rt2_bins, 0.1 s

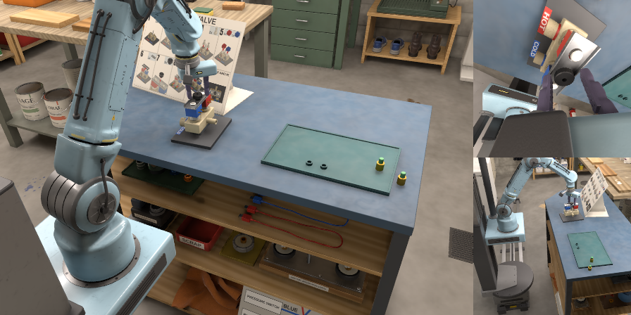R 550 41 135, -1 -1 -100, 69 -73 1, 40. Base. Camera -338 -541 675, 72 36 -59, 42 -90 -3

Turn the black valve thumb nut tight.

0 127 125 128 128 128 170 113 128 128 128
